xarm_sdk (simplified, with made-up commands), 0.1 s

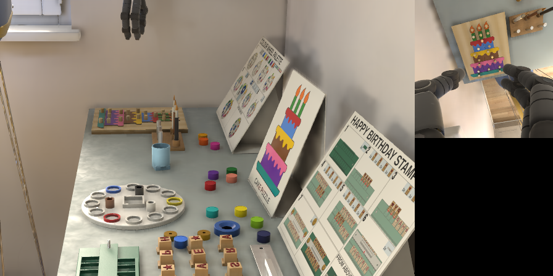R 535 276 297, 1 0 -100, -39 -92 0, 70, tips 0 -47 177, 15 45 178, -15 45 178. Camera 291 -1867 648, 21 93 -31, 98 -21 2
arm.set_servo_cartesian([535.0, 276.0, 297.2, -179.9, -0.3, -22.7])
arm.set_gripper_position(389)
arm.move_thumb(0.0, -47.2, 176.9)
arm.move_index(15.2, 44.9, 177.8)
arm.move_middle(-15.2, 45.1, 177.9)

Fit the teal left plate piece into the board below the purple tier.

arm.set_servo_cartesian([541.4, 272.1, 310.5, -180.3, -0.3, -22.7])
arm.set_gripper_position(392)
arm.move_thumb(0.0, -47.5, 176.9)
arm.move_index(15.2, 45.3, 177.9)
arm.move_middle(-15.2, 45.5, 178.0)
